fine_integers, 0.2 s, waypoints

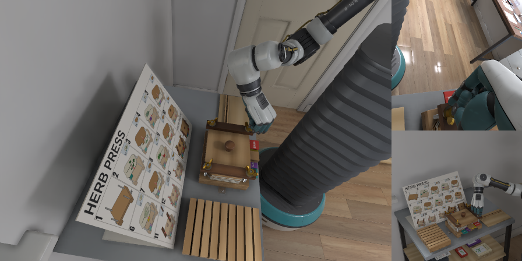R 405 -246 118, 0 0 -100, 0 100 0, 0, tips 21 44 80, 18 47 124, 7 44 74, -10 41 66, -22 39 60. Base. Camera 841 -142 608, -46 -37 -80, -70 71 8
40512,-24619,11752,48,31380,-23,0,2092,4378,8032,1765,4716,12436,655,4360,7438,-996,4053,6616,-2246,3855,6010,0,0,0

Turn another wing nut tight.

40995,-24458,11705,51,31374,-41,0,2127,4419,8024,1760,4741,12467,651,4304,7498,-997,4014,6681,-2249,3856,6022,-9,-16,-5
